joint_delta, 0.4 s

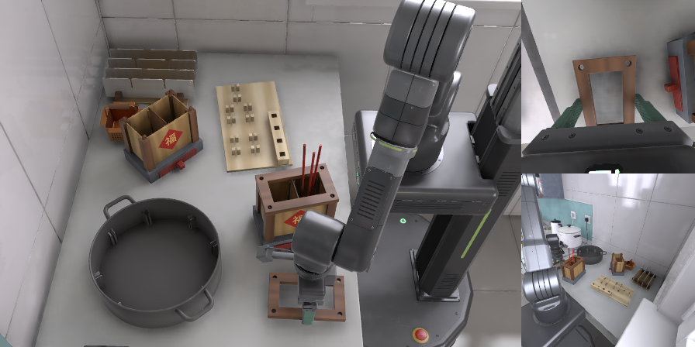R joints -65 45 101 0 34 66, 299 361 837, 0 -1 -100, -2 -100 1, 94. Torso joints 469. Camera 393 872 1893, 0 -61 -79, -100 -2 1

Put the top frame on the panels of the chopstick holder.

R513388470500642480491
